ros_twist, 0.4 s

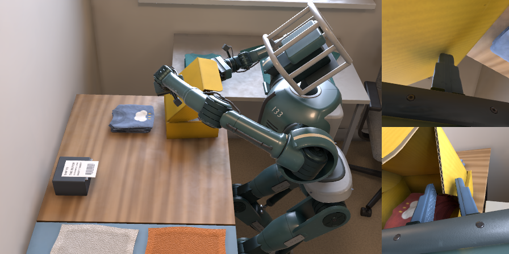R 348 -393 143, 92 38 -13, 38 -92 -1, 31. L 455 -265 146, -15 -59 -79, 96 9 -26, 0. Base. Camera 432 1168 1220, -3 -75 -66, -100 1 3

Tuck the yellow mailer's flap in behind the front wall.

right_twist: {linear: {x: -0.056, y: -0.032, z: 0.005}, angular: {x: -0.08, y: 0.15, z: 0.52}}
right_gripper: {position: 0.031}
left_twist: {linear: {x: 0.000, y: 0.000, z: 0.000}, angular: {x: 0.00, y: 0.00, z: 0.00}}
left_gripper: {position: 0.001}
cmd_vel: {linear: {x: 0.000, y: 0.000}, angular: {z: 0.000}}
